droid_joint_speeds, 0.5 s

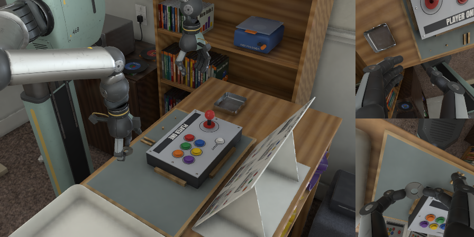R joints 106 59 -117 127 -73 -1 52, 409 -274 108, 0 3 -100, -24 97 3, 32, tips 0 -26 129, 23 82 143, 0 23 131, -23 91 139. L joints 127 23 -126 113 -58 22 -131, 484 115 206, 1 0 -100, -60 -80 -1, 50, tips 0 34 145, 23 -33 147, 0 -33 147, -23 -33 146. Torso joints 789. Base. Camera 868 -944 819, -31 74 -60, 93 37 -2

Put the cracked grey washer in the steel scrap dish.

[0.00, 0.01, 0.00, 0.00, 0.00, 0.00, -0.01, 0.86, 0.000, 0.000, 0.000, 0.000, 0.000, 0.000, 0.000, 0.000, 0.000, 0.000, 0.000, 0.000, 0.00, -0.01, 0.00, 0.00, 0.00, 0.00, 0.01, 0.60, 0.000, 0.000, 0.000, 0.000, 0.000, 0.000, 0.000, 0.000, 0.000, 0.000, 0.000, 0.000, 0.000, 0.000, 0.000, 0.486]
